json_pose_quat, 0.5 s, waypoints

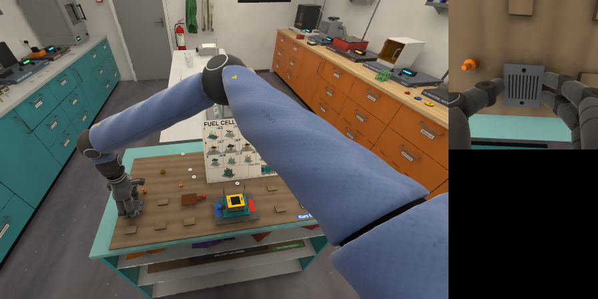R 603 353 34, 0 0 -100, -100 -8 0, 51, tips 0 -38 177, 15 36 178, -15 36 178. Base. Head -4 42. Camera 141 -5 754, 74 -5 -67, -6 -100 0
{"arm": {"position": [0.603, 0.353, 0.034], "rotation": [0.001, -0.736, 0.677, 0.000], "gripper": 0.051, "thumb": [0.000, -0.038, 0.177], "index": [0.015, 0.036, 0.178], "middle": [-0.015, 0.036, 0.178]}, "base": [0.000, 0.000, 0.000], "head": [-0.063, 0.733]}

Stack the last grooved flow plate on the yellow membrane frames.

{"arm": {"position": [0.601, 0.315, 0.067], "gripper": 0.036, "thumb": [0.000, -0.027, 0.174], "index": [0.015, 0.028, 0.177], "middle": [-0.015, 0.030, 0.177]}, "head": [-0.066, 0.733]}
